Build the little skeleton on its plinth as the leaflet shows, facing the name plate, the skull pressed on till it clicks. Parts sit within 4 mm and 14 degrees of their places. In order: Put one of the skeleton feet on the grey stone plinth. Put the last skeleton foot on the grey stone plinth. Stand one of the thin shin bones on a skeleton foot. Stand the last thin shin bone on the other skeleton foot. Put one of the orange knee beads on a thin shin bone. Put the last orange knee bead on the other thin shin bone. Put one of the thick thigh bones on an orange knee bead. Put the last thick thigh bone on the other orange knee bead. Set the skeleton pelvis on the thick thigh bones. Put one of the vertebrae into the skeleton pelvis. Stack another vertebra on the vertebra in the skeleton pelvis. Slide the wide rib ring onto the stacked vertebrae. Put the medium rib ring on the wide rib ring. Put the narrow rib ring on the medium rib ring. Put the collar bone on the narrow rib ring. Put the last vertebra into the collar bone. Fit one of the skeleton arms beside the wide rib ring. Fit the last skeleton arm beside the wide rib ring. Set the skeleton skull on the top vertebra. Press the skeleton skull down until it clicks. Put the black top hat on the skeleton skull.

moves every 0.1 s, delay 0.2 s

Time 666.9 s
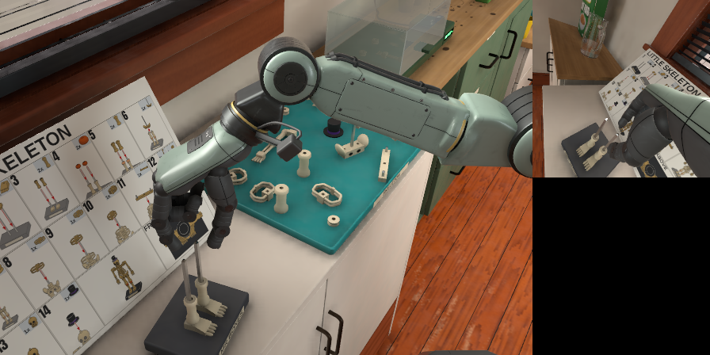C538 R476631385495598483400494494020t520529649i520583650m508553589r487548579e591598398

R510504532498518503500
R509505532498518503500
R507506532498518502500
R506507532498518502500
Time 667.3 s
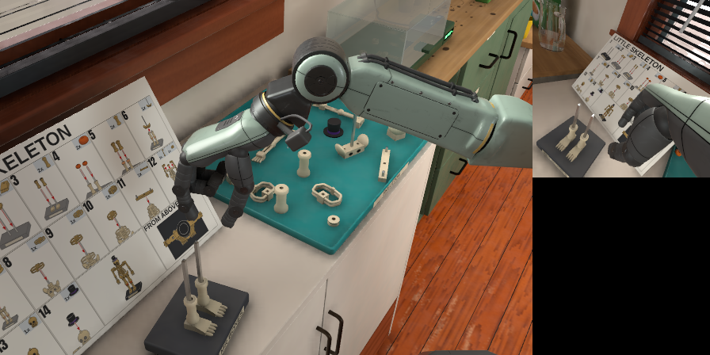C538 R480632399486597482403490522020t520529649i520583650m508553589r487548579e602599398

R505507533499518503500
R505507532499518503500
R504507532498518502500
R503508533498519502500
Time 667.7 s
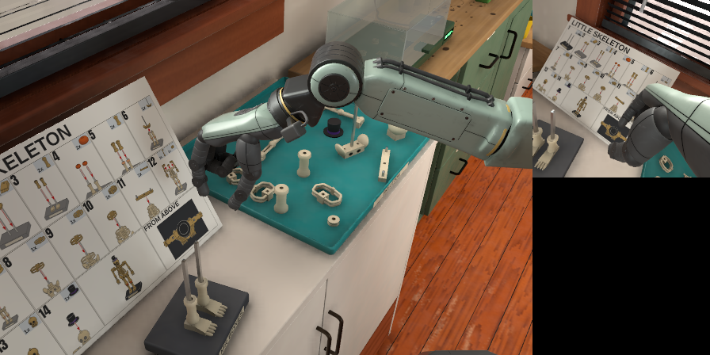C538 R482635414477596483413487548020t520529649i520583650m508553589r487548579e606599397

R501509532498519503500
R500508532499518503500
R500508532499518502500
R499508532498518502500
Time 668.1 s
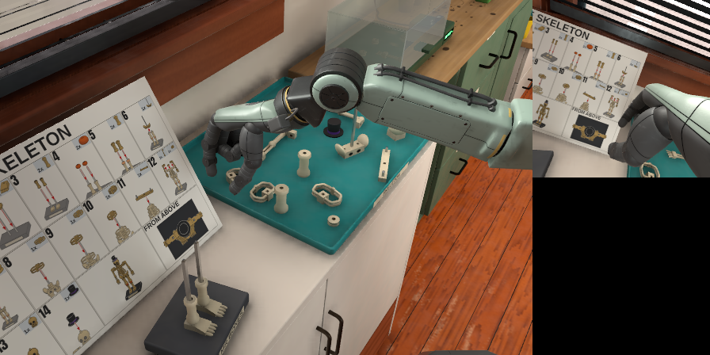C538 R482639429469594487431487571020t520529649i520583650m508553589r487548579e607599397

R497509532498518503500
R496508531499519503500
R496508531498519502500
R495508531498518502500
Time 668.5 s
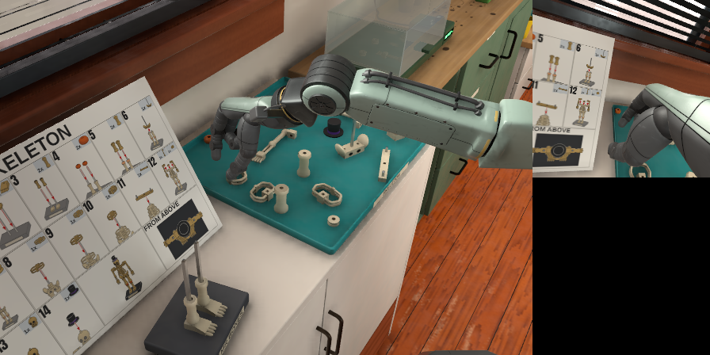C538 R481642443462592493454487588020t520529649i520583650m508553589r487548579e602599398

R494509531499518502500
R493509531498518503500
R493509531498519503500
R493509530498519502500
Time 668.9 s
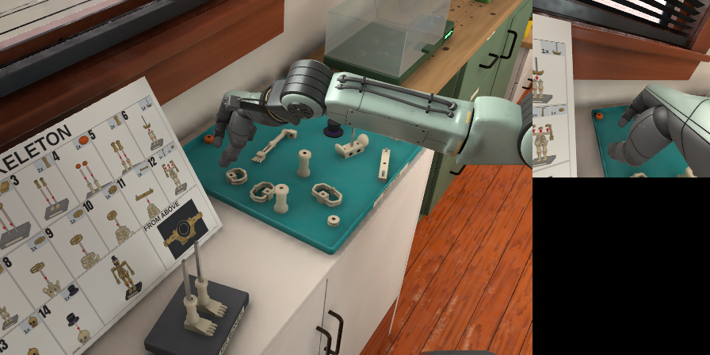C538 R478646457458591501480490597020t520529649i520583650m508553589r487548579e594598401

R492509529498518502500
R491509530498518502500
R491510530498518502500
R491510529498518502500
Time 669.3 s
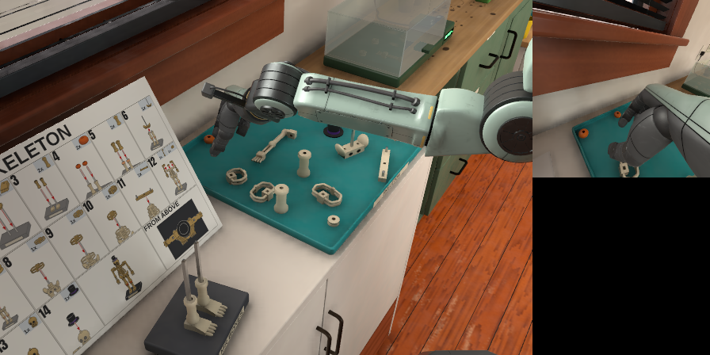C538 R474650471456589510508494599020t520529649i520583650m508553589r487548579e581595406

R491511528498518502500
R491511527498518503500
R493511523499515502500
R494510518499512501500
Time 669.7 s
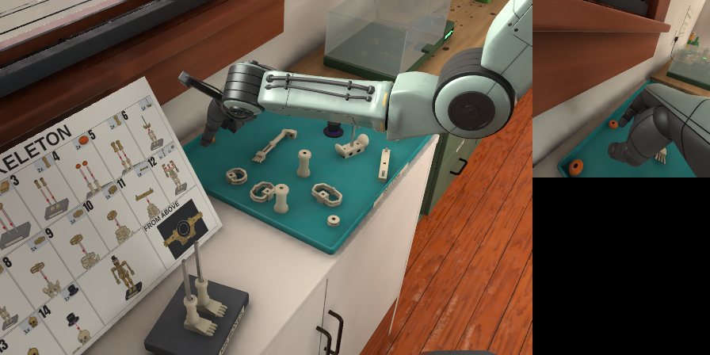C538 R470655484456588519535498594020t520529649i520583650m508553589r487548579e566589413

R497508512499509501500
R499506507499506501500
hold
R500500500500501500500
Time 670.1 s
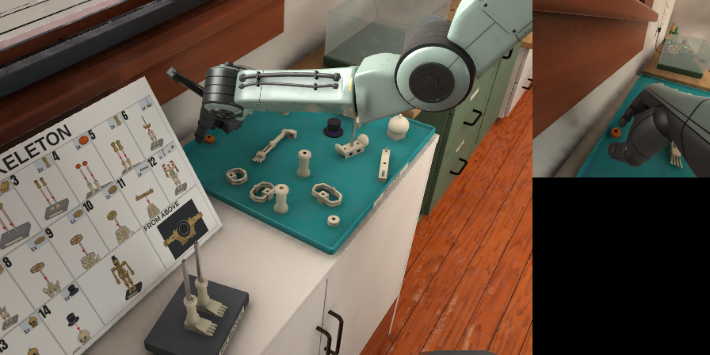C538 R468659491457587523548500587020t520529649i520583650m508553589r487548579e556583418

hold
hold
R500503506
R500506512
